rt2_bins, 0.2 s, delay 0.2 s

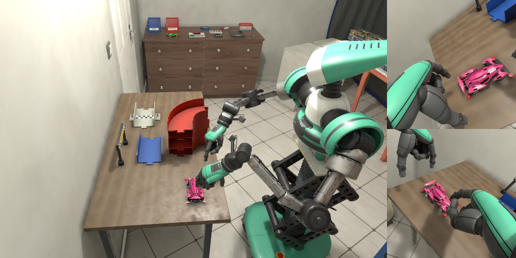R 488 12 957, -7 34 -94, 91 41 8, 0, tips 33 78 95, 28 110 122, 5 41 64, -10 37 59, -22 37 55. L 539 190 962, 0 -8 -100, -100 1 0, 58, tips 15 3 124, 15 -97 125, 6 -44 74, -10 -40 66, -21 -39 59. Base. Camera 669 899 1763, -7 -80 -59, -100 7 2

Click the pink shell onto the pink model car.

1 128 128 128 128 128 128 255 128 128 128 128 128 128 128 128 128 128 128 128 128 128 128 128 128 128 128 128 128 99 128 128 128 128 128 128 128 128 128 128 128 128 128 128 128 128 128 128
